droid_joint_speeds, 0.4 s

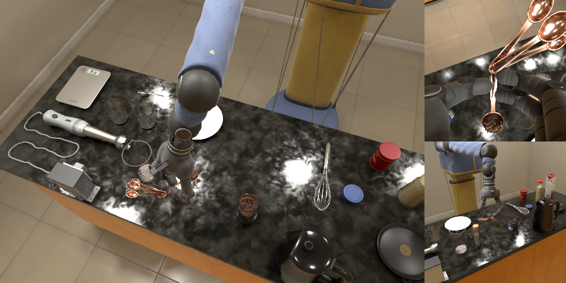R joints 97 12 -113 28 -72 8 -137, 1163 -316 221, 29 -16 -94, -41 -91 3, 4, tips 0 -16 159, 15 11 160, -15 10 161. Torso joints 871. Camera 1410 -52 1032, -46 -22 -86, -37 93 -4

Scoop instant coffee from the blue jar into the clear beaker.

[0.04, 0.23, 0.03, 0.21, 0.01, -0.19, 0.23, 1.00, 0.000, 0.000, 0.000, 0.000, 0.000, 0.000, 0.000, 0.000, 0.000, 0.000]
